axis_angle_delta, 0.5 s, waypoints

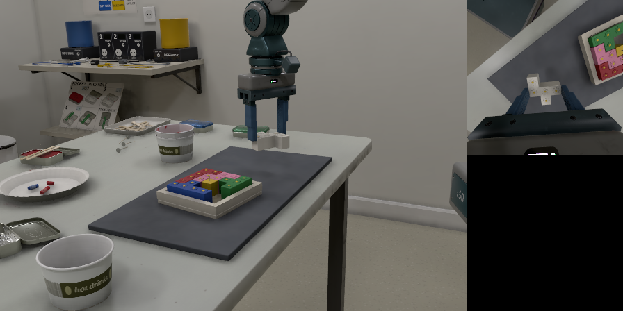R 514 -207 93, 1 1 -100, 79 61 1, 65. Camera 490 782 344, 9 -95 -29, -100 -8 -3

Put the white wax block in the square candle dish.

position: 4.7 9.8 1.8; rotation: 0.00 0.00 -1.00 38.5; gripper: 5.9
